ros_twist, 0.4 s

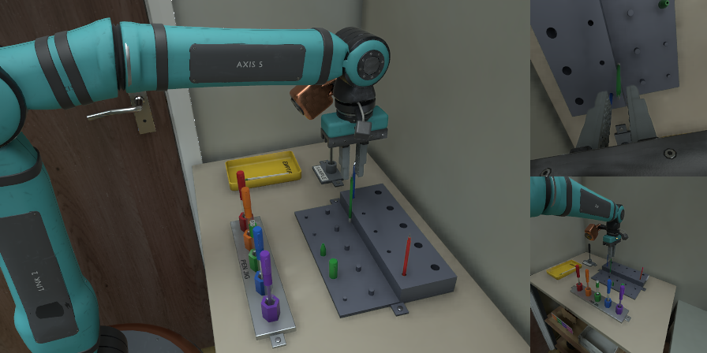R 635 75 137, 0 0 -100, -100 0 0, 18. Camera 363 -569 597, 13 82 -56, 97 -21 -8

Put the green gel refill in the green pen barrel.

twist: {linear: {x: -0.001, y: 0.001, z: -0.024}, angular: {x: 0.00, y: 0.00, z: 0.00}}
gripper: {position: 0.018}
